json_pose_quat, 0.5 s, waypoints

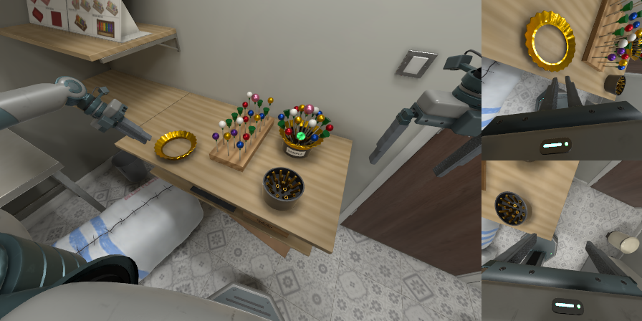R 504 -279 326, 0 0 -100, 0 -100 0, 128. L 547 549 165, 25 -50 -83, 31 -77 55, 19. Base. Camera 130 24 645, 64 19 -75, 28 -96 0
{"right": {"position": [0.504, -0.279, 0.326], "rotation": [0.001, 1.000, 0.000, -0.001], "gripper": 0.128}, "left": {"position": [0.547, 0.549, 0.165], "rotation": [0.280, 0.939, 0.186, 0.076], "gripper": 0.019}, "base": [0.000, 0.000, 0.000]}

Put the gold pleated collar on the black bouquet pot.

{"left": {"position": [0.604, 0.630, 0.055], "rotation": [0.379, 0.881, 0.259, 0.112]}}
